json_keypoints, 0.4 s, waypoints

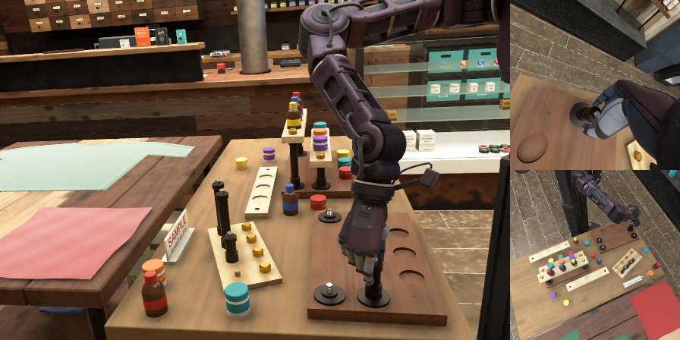R 454 -57 83, -30 -12 -95, 88 34 -32, 21, tips 13 16 104, 13 63 106, 5 37 62, -9 35 53, -18 33 48. Base. Camera 916 335 477, -50 -80 -34, -83 55 -7
{"arm": {"points": [489.7, -43.2, 196.9, 436.1, -64.5, 89.7, 472.4, -50.4, 76.6], "thumb": [12.6, 16.1, 104.4], "index": [12.6, 62.8, 105.6], "middle": [5.3, 36.7, 61.9], "ring": [-8.6, 34.7, 53.5], "little": [-18.4, 33.4, 48.0]}, "base": [0.0, 0.0, 0.000]}

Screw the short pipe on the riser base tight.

{"arm": {"points": [466.4, -21.1, 197.2, 447.4, -76.0, 90.2, 460.2, -39.0, 77.0], "thumb": [12.3, 15.9, 104.4], "index": [12.6, 62.6, 105.5], "middle": [5.3, 36.8, 61.7], "ring": [-8.6, 33.5, 55.6], "little": [-18.4, 33.4, 49.0]}, "base": [0.1, 0.3, 0.001]}
